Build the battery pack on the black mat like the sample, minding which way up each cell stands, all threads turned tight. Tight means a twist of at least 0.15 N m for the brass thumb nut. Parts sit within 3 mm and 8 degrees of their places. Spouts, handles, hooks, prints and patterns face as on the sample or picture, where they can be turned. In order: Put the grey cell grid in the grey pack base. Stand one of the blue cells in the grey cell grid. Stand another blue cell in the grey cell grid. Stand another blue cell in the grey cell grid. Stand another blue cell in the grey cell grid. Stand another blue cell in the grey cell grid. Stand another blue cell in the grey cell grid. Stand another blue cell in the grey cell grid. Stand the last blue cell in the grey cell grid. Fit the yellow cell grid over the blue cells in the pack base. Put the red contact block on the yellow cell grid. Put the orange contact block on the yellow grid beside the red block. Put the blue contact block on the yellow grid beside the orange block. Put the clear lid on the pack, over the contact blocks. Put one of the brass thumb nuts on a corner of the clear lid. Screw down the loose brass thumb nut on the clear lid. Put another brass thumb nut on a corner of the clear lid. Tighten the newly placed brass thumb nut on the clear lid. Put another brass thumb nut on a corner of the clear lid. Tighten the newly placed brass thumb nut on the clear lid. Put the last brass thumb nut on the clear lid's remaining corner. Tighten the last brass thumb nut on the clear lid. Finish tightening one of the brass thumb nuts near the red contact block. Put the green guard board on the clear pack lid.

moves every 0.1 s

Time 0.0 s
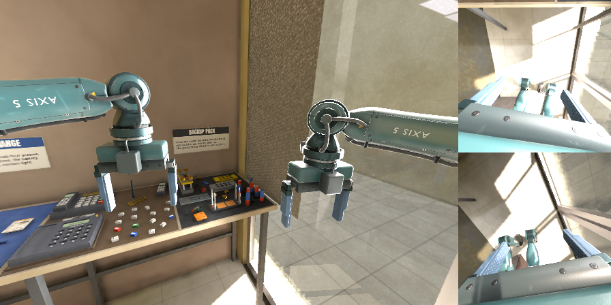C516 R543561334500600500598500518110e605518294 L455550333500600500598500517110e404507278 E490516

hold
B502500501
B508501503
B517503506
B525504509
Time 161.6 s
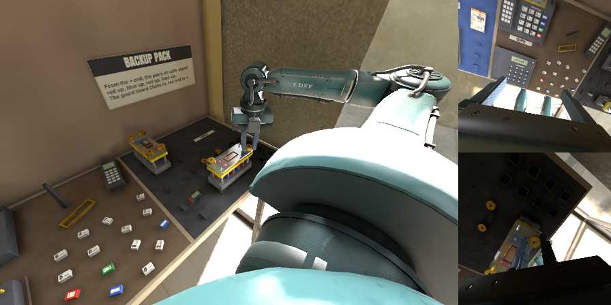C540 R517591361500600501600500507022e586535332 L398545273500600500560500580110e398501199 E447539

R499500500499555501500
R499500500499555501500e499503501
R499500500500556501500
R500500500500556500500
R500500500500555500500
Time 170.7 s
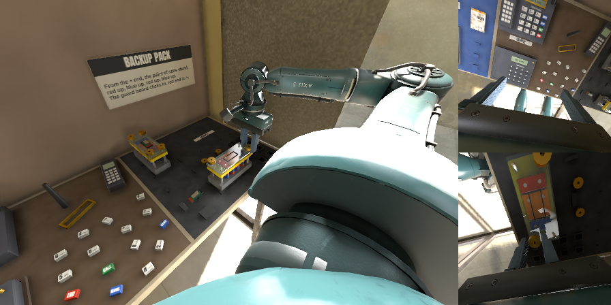C540 R516591361500600501427500568027e586534332 L398545273500600500560500580110e399501199 E447539

R500500500500444500500
R500500500500445500500e499504501
R500500500500445499500
R500500500500445500500
R500500500500445500500
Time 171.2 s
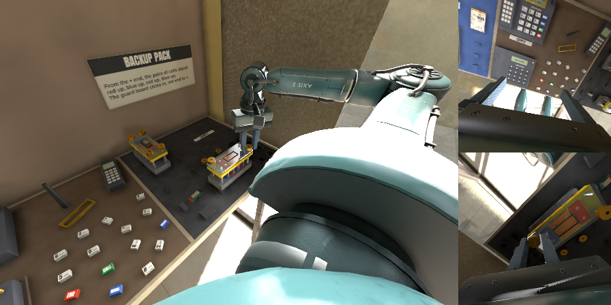C539 R515588360500600500408500460027e584532330 L396542273500600500561500579110e396499199 E447539

R500500500501445500500
R500500500500445500500
R500500500500445500500
R500500500500444500500
R500500500501444500500
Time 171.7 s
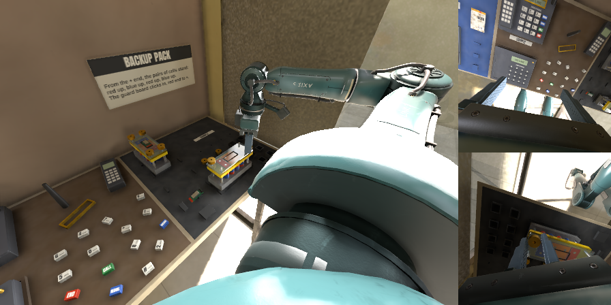C540 R516591361500600500490500400027e586534332 L398545273500600500560500580110e399501199 E447539

R500500500500445500500e499503501
R500500500500445499500
R500500500500445500500
R500500500500445500500
R500500500500445500500
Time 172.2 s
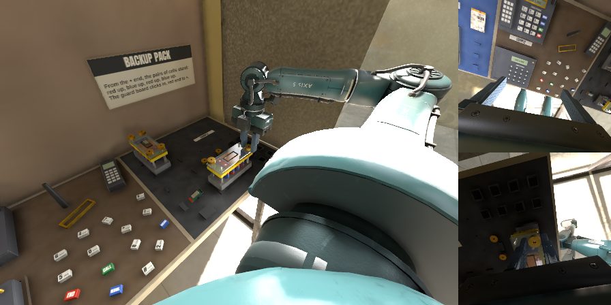C540 R516591361500600500582500443027e586535332 L398545273500600500560500580110e399501199 E447539

R500500500500445500500
R500500500500445500500e499503501
R500500500501445500500
R500500500501444500500
R500500500500444499500
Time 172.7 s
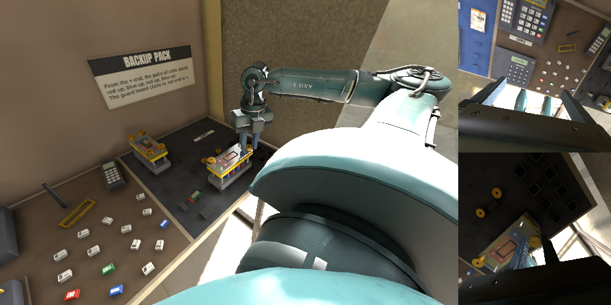C540 R516591361500600500590500543027e586535332 L398545273500600500560500580110e399501199 E447539

R500500500500449499485
R500500500500469500500
R500500500500489500500
hold
hold
hold
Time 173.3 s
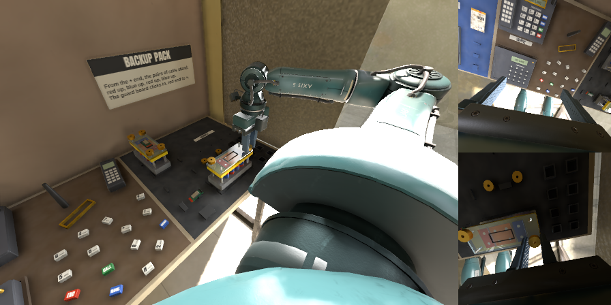C540 R517591361500600500567500574022e586535332 L398545273500600500560500580110e399501199 E447539

R500500500500524500500
R500500500500547500500e501503500
R500500500500554500500
R500500500500555501500
R500500500500556501500
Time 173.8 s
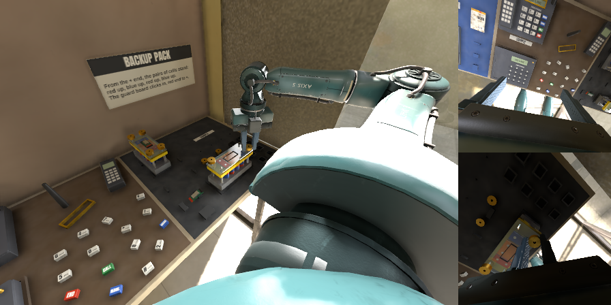C540 R517591361500600500599500517022e586535332 L398545273500600500560500580110e399501199 E447539

R500500500500555501500
R500500500500555501500
R500500500500555501500
R500500500500555501500e500502500
R500500500500555500500
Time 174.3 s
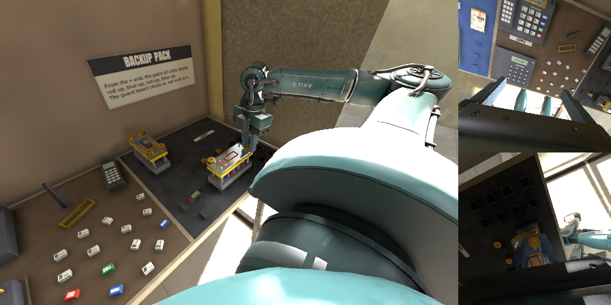C539 R515588360500600500554500416022e584532330 L396542273500600500561500579110e396498199 E447539

R500500500500556500500
R500500500500556500500
R500500500500555500500
R500500500500555500500
R500500500500556500500
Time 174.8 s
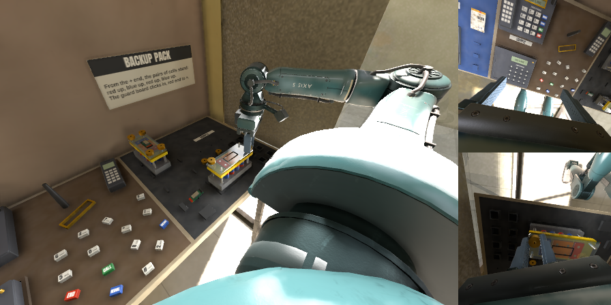C540 R517591361500600500454500411022e586535332 L398545273500600500560500580110e398501199 E447539

R500500500500556500500
R500500500500555500500e501503500
R500500500500555501500
R500500500500555501500
R500500500500555500500
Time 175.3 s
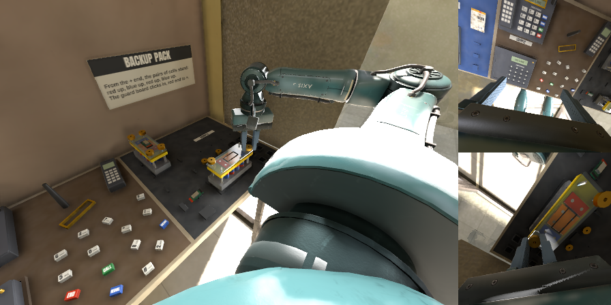C539 R515588360500600500400500498022e584532330 L396542273500600500561500579110e396499199 E447539

R500500500500555500500
R500500500500556500500
R500500500500556500500
R500500500500555501500e499501500
R500500500500555501500
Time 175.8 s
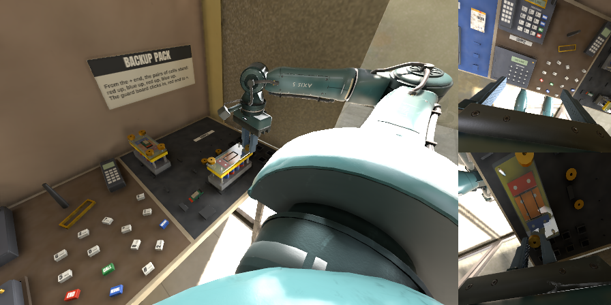C540 R517591361500600500448500586022e586534332 L398545273500600500560500580110e399501199 E447539

R500500500500551500510
R500500500500532500505
hold
hold
R500500500500496500500
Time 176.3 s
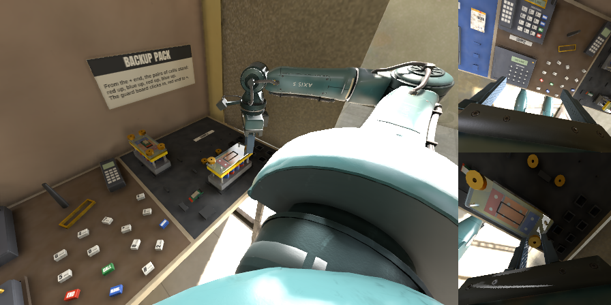C540 R517591361500600500495500600027e586534332 L398545273500600500560500580110e399501199 E447539

R500500500500477500500
R500500500500456500500
R500500500500447500500
R500500500501445500500e499505501
R500500500501444500500
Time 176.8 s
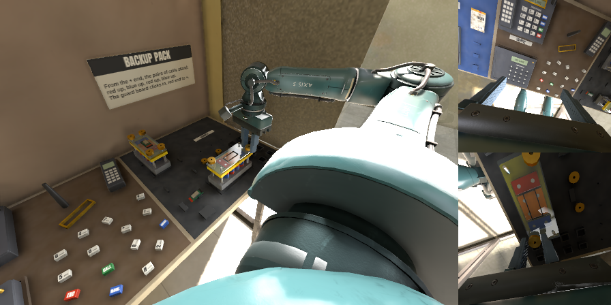C540 R517591361500600500427500568027e586534332 L398545273500600500560500580110e399501199 E447539

R500500500500445500500
R500500500500445499500
R499500500500445500500
R500500500500445500500
R500500500501445500500
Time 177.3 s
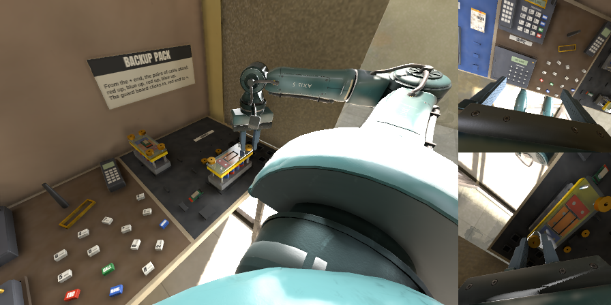C539 R515588360500600500402500481027e584532330 L396542273500600500561500579110e396499199 E447539

R500500500501444500500
R500500500500444500500
R500500500500445500500
R500500500500445500500e499503501
R500500500500444499500
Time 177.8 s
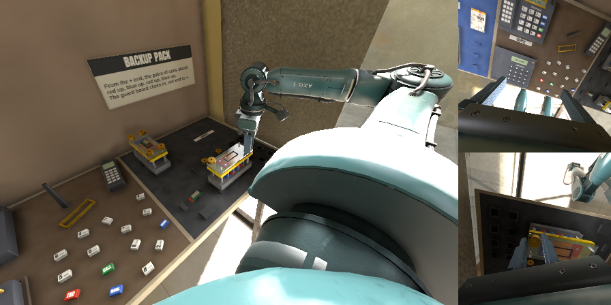C540 R517591361500600500479500402027e586535332 L398545273500600500560500580110e399501199 E447539

R500500500500445500500
R500500500500445500500
R500500500500445500500
R500500500500445500500
R500500500500445500500
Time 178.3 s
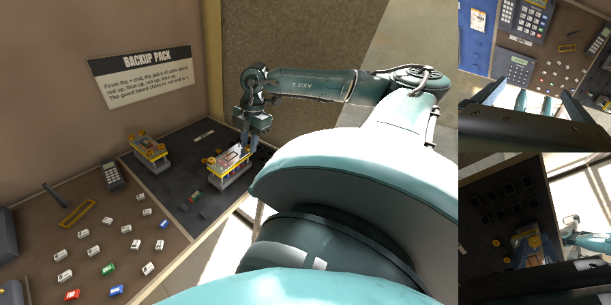C540 R516591361500600500575500434027e586535332 L398545273500600500560500580110e399501199 E447539

R500500500500444500500e501503500
R500500500500445500500
R500500500501445500500
R500500500501445499500
R500500500500445499500
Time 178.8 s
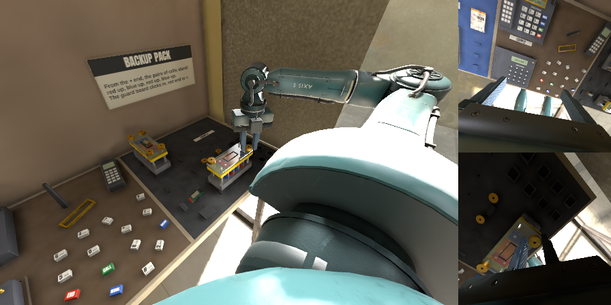C540 R516591361500600501594500533027e586535332 L398545273500600500560500580110e399501199 E447539

R500500500500448500485
R500500500500468500500
R500500500500489500500
hold
hold
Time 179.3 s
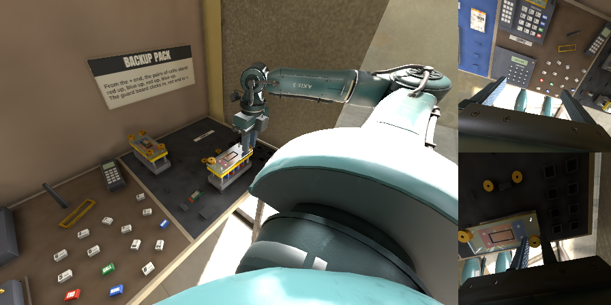C540 R517591361500600500567500574023e586535332 L398545273500600500560500580110e399501199 E447539

hold
R500500500500524500500
R500500500500547500500e501503500
R500500500500555500500
R500500500500555500500
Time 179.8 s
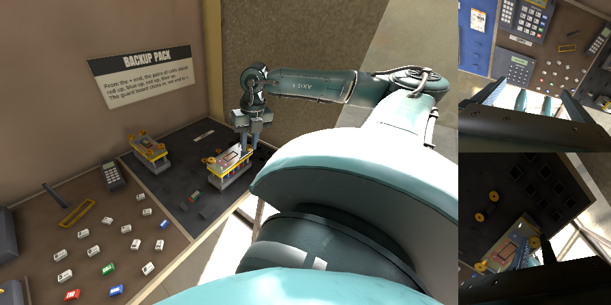C540 R517591361500600500599500516023e586536332 L398545273500600500560500580110e398501199 E447539

R500500500500555501500
R500500500500555501500
R500500500500555501500
R499500500500556501500
R499500500500556501500e500501500
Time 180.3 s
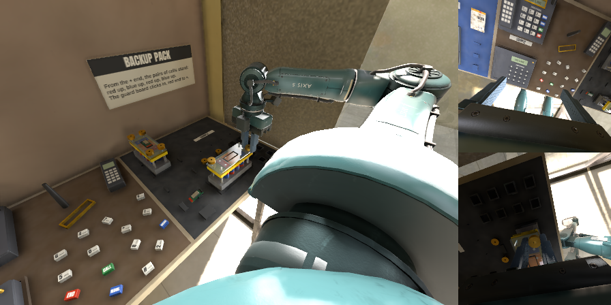C540 R517591361501600500571500429023e586535332 L398545273500600500560500580110e399501199 E447539

R499500500500555501500
R500500500500555501500
R500500500500556501500
R500500500500555501500
R499500500500555500500e501501500
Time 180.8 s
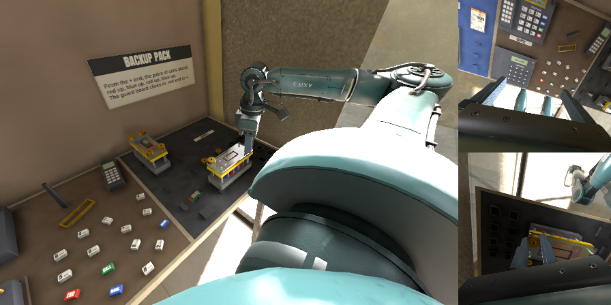C540 R517591361500600500473500404023e586534332 L398545273500600500560500580110e399501199 E447539

R499500500500555500500
R500500500500555500500
R500500500500556500500
R500500500500556500500e501503500
R500500500500555500500
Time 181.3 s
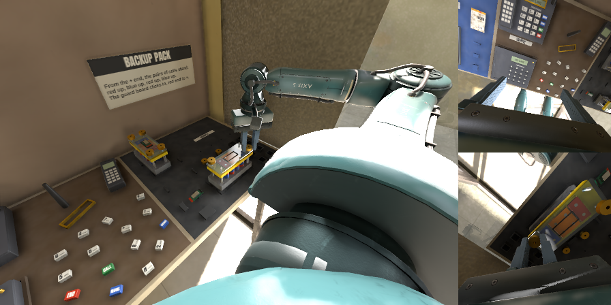C540 R517591361500600500401500487023e586535332 L398545273500600500560500580110e399501199 E447539

R500500500500555500500
R500500500500555500500
R500500500500556500500
R500500500500556500500
R500500500500555500500
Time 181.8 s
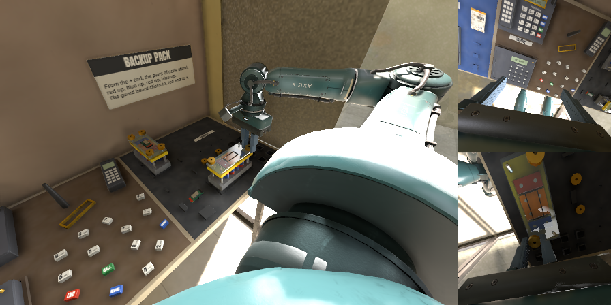C540 R517591361500600500440500580023e586534332 L398545273500600500560500580110e398501199 E447539

R500500500500555501500
R500500500500552501510e501501499
R500500500500533500505
hold
hold
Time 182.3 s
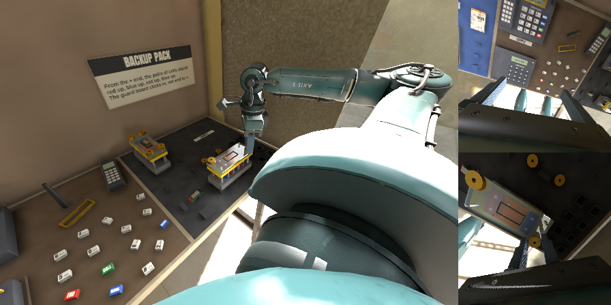C540 R517591361500600500496500600028e586534332 L398545273500600500560500580110e399501199 E447539

R500500500500496500500
R500500500500476500500
R500500500500456500500
R500500500500447500500
R500500500500445500500
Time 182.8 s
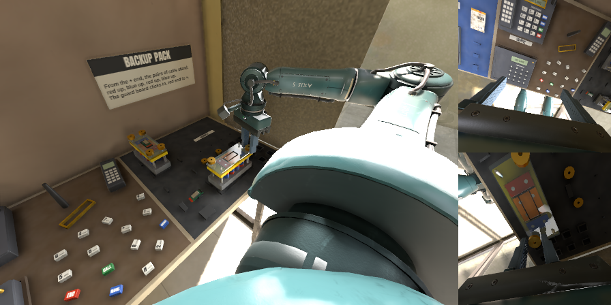C540 R517591361500600500443500582028e586534332 L398545273500600500560500580110e399501199 E447539

R500500500501445500500
R500500500501445500500e500503500
R500500500500444500500
R500500500500444500500
R500500500500445500500
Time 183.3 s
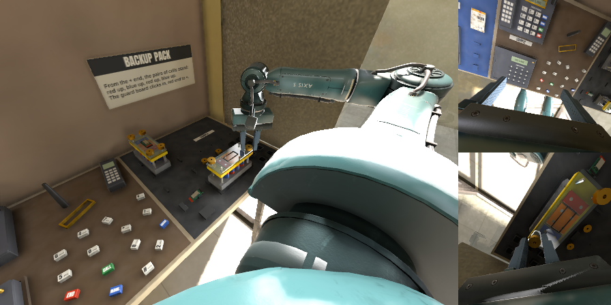C539 R515588360500600500402500481028e584532330 L396542273500600500561500579110e396499199 E447539

R500500500500445500500
R500500500500445500500
R500500500501445500500
R500500500501445500500e499504501
R500500500500445499500
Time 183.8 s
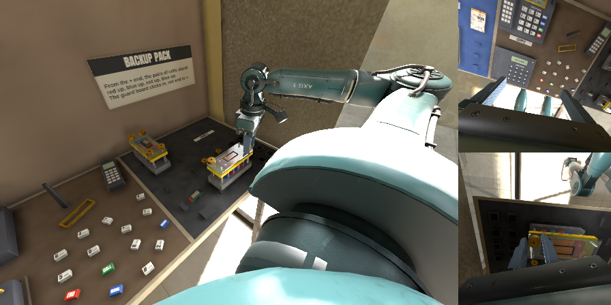C540 R517591361500600500469500405028e586535332 L398545273500600500560500580110e399501199 E447539

R500500500500445499500
R500500500500445500500
R500500500500445500500
R500500500500445500500
R500500500500444500500
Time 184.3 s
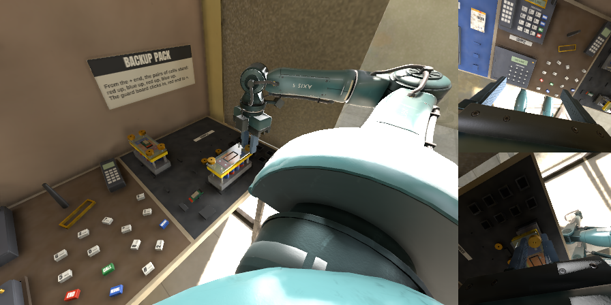C540 R517591361500600500568500426028e586535332 L398545273500600500560500580110e399501199 E447539

R500500500500445500500
R500500500500445500500
R500500500500445500500e501504500
R500500500500445500500
R499500500501444500500
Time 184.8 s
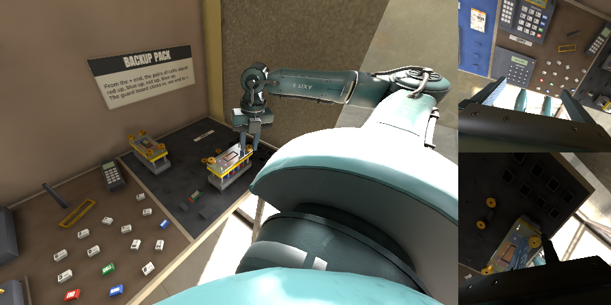C540 R516591361500600500597500522028e586536332 L398545273500600500560500580110e398501199 E447539

R500500500501445499500
R500500500500449499484
R500500500500468500500
R500500500500489500500
hold
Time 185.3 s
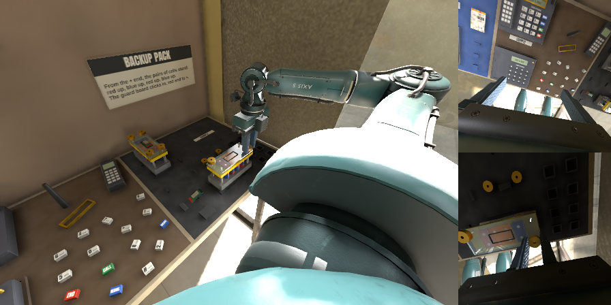C540 R517591361500600500567500574022e586535332 L398545273500600500560500580110e398501199 E447539

hold
hold
R500500500500523500500
R500500500500547500500
R500500500500555500500
R500500500500555501500e500502500
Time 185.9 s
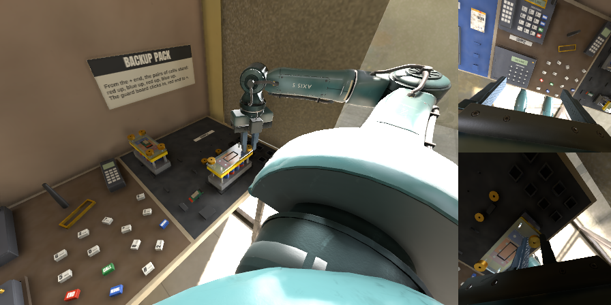C540 R517591361500600500599500517021e586535332 L398545273500600500560500580110e398501199 E447539

R500500500500555501500
R500500500500553501500
R500500500500541500500
R500500500500527500500
R500500500500520500500
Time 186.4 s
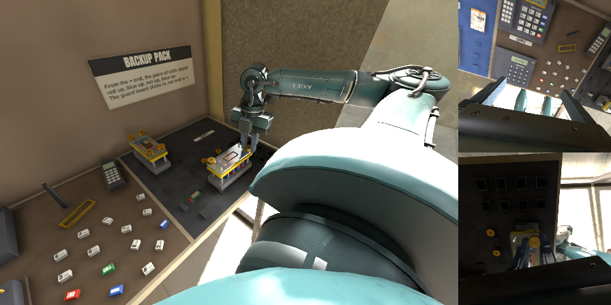C540 R517591361500600500586500448021e586535332 L398545273500600500560500580110e398501199 E447539

R500500500500492500500
hold
hold
hold
hold
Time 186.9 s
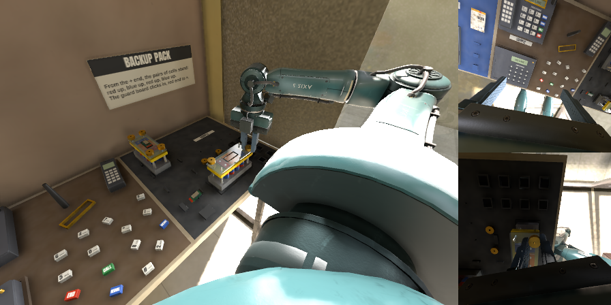C540 R517591361500600500589500454021e586535332 L398545273500600500560500580110e398501199 E447539

R500500500500507500500
R500500500500514500500
R500500500500511500500
R500500500500505500500
hold
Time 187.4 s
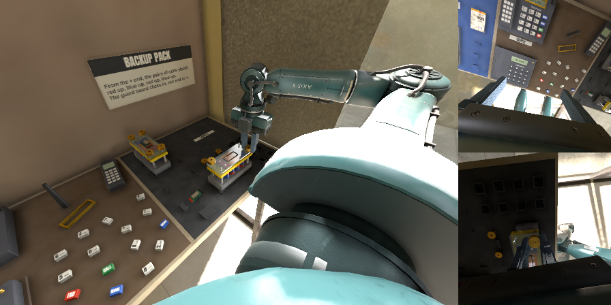C540 R517591361500600500582500443021e586535332 L398545273500600500560500580110e398501199 E447539

hold
R500500500500525500500
R500500500500545500500
R500500500500533500500
R500500500500512500500
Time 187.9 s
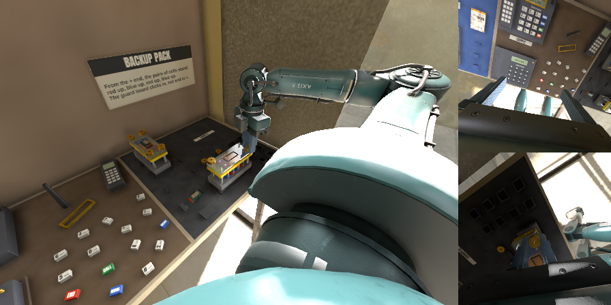C540 R517591361501600500551500414021e586535332 L398545273500600500560500580110e398501199 E447539

hold
hold
R500500500500501500510
R500500500500501500506
hold
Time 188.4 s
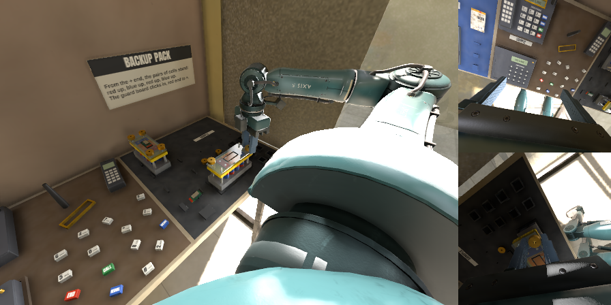C540 R517591361501600500550500413027e586535332 L398545273500600500560500580110e398501199 E447539

hold
R500496500
R500489500
R498486502500496500500
R493488506500489500500
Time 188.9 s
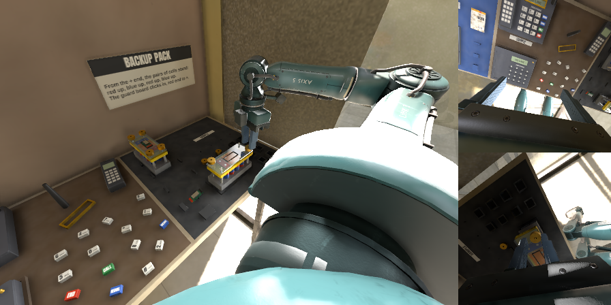C540 R516587362501600500554500416027e585535332 L398545273500600500560500580110e398501199 E447539

R486492511500479500500
R479496516500468500500
R474499520500461500511
R473501521500460500500
R473507521500459500500
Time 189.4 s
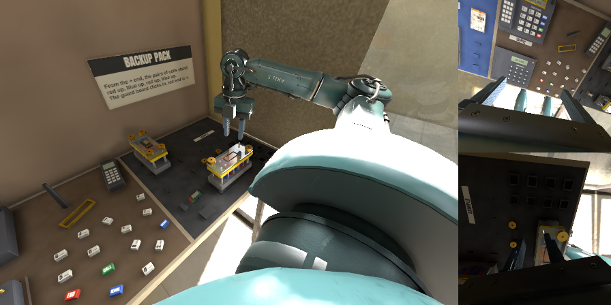C539 R502583371500600500594500466038e572540341 L396542273500600500561500579110e396499199 E447539

R473517520500459500500
R474529519500461500500e474512513
R476540519501464500500e478512509
R482537515501473500500e482514506
R492527507500486500500
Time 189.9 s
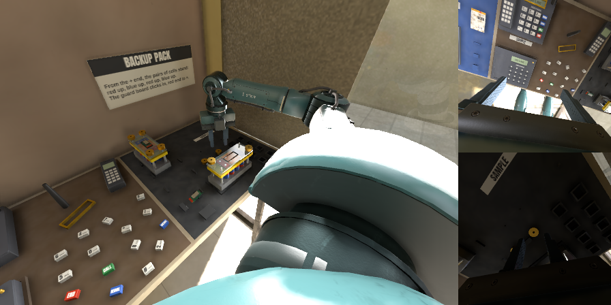C539 R490600380501600499596500527038e558549348 L396542273500600500561500579110e396499199 E447539

R498514502501495501500
hold
R500500500500500500500
hold
hold
R500500500
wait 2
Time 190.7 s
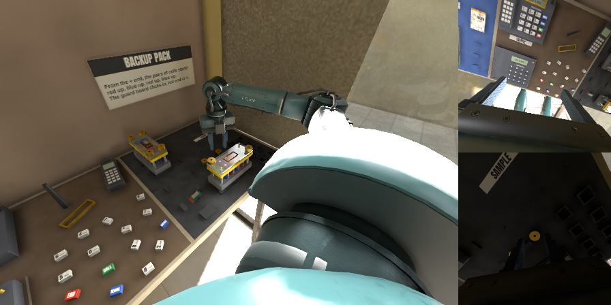C540 R491605381500600500595500530038e559553349 L398545273500600500560500580110e398501199 E447539

R500507500
R500514500
R500515500
R501513500
R500507500
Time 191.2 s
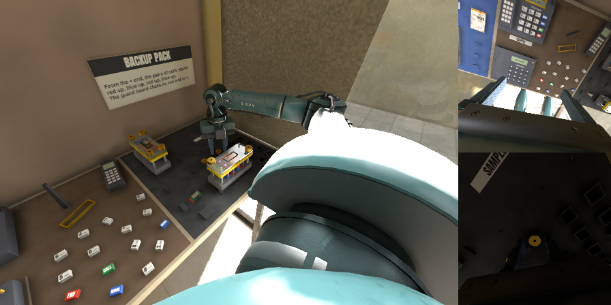C539 R490608380500600500596500529038e557551347 L396543273500600500561500579110e396499199 E447539

R500502500501500500475
hold
hold
hold
hold
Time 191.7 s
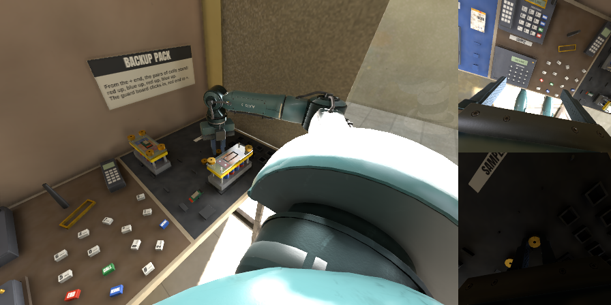C540 R491612381500600501595500530021e559554349 L398545273500600500560500580110e398501199 E447539

hold
R500499500
R500494500
R500485500
R500470500
R501457499
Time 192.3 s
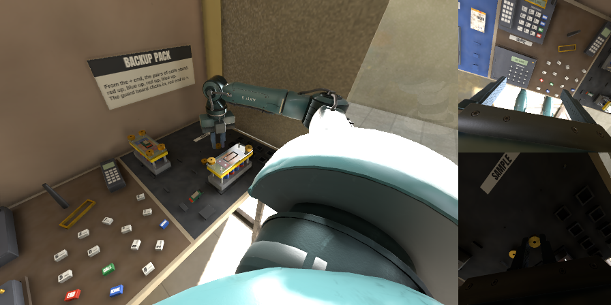C539 R490599380500600501596500529021e557550348 L396543273500600500561500579110e396499199 E447539

R505453496499497500500
R511456492499491500500
R522470484500481500500
R533485477500473500500
R535495475500472499500
